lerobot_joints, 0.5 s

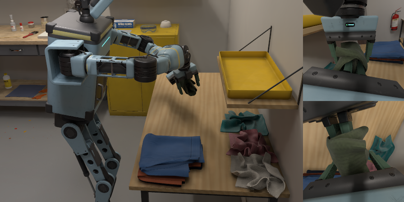R joints 99 13 -93 82 79 -75 -48, 535 4 1017, 23 12 -96, 85 45 26, 92. L joints 71 43 -83 104 -151 0 -173, 513 22 1037, 47 -87 -14, -80 -35 -49, 8. Torso joints 504. Base. Camera 518 -1549 1717, -11 89 -45, 99 10 -4
{"right_j1.pos": 99.4, "right_j2.pos": 12.8, "right_j3.pos": -92.9, "right_j4.pos": 81.6, "right_j5.pos": 78.6, "right_j6.pos": -75.3, "right_j7.pos": -47.6, "right_grip.pos": 84, "left_j1.pos": 71.1, "left_j2.pos": 42.9, "left_j3.pos": -82.9, "left_j4.pos": 104.4, "left_j5.pos": -150.6, "left_j6.pos": 0.4, "left_j7.pos": -173.5, "left_grip.pos": 7, "t1.pos": 504.1, "forward.pos": 0.0, "left.pos": 0.0, "turn_left.pos": 0.0}

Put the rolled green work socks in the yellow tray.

{"right_j1.pos": 99.4, "right_j2.pos": 12.9, "right_j3.pos": -92.9, "right_j4.pos": 81.6, "right_j5.pos": 78.7, "right_j6.pos": -75.2, "right_j7.pos": -48.2, "right_grip.pos": 29, "left_j1.pos": 71.0, "left_j2.pos": 42.9, "left_j3.pos": -82.9, "left_j4.pos": 104.4, "left_j5.pos": -150.7, "left_j6.pos": 0.4, "left_j7.pos": -173.6, "left_grip.pos": 4, "t1.pos": 504.1, "forward.pos": -0.1, "left.pos": -0.1, "turn_left.pos": 0.0}
